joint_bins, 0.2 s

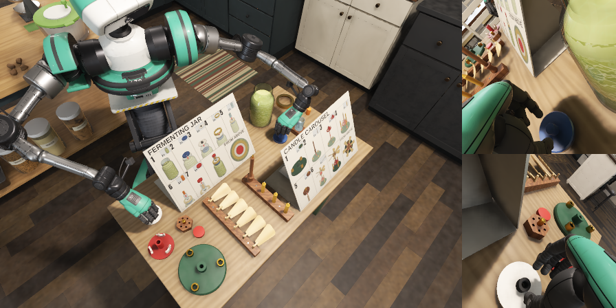R joints 81 50 -102 103 -118 35 -159, 494 -99 52, 0 0 -100, 71 70 0, 34, tips 15 22 124, 21 71 126, 4 72 125, -12 72 122, -27 74 109. L joints -15 65 21 73 104 -90 -101, 319 544 56, 0 0 -100, -26 96 1, 19, tips 15 -23 124, 16 -70 126, 6 -44 74, -10 -40 66, -21 -39 59. Torso joints 280. Base. Camera 1001 56 1040, -54 19 -82, 34 94 -1

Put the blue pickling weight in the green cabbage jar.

128 128 128 128 128 128 128 91 128 128 128 128 128 128 128 128 128 128 128 128 128 128 128 135 126 119 124 127 130 124 51 128 128 128 128 128 128 128 128 128 128 128 128 128 128 128 128 128 128 128
